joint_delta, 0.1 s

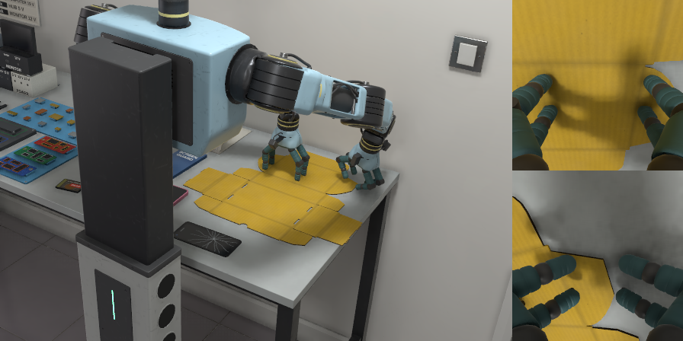R joints 67 23 -104 40 -72 53 -65, 582 -206 7, 6 24 -97, -24 -94 -24, 34, tips 19 -25 110, 19 25 109, -19 25 109, -19 -25 109. L joints 66 -7 -103 38 -98 65 141, 516 -13 16, 0 0 -100, -4 100 0, 90, tips 19 53 131, 19 -53 131, -19 -53 131, -19 53 131. Torso joints 792. Base. Camera -972 -872 986, 73 47 -50, 56 -83 5

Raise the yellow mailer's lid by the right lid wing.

R486479506464506500482499t500500500i500501500m500501500r500499500 L491490498478500494490501t500500500i500499500m500499500r500499500 B500500500
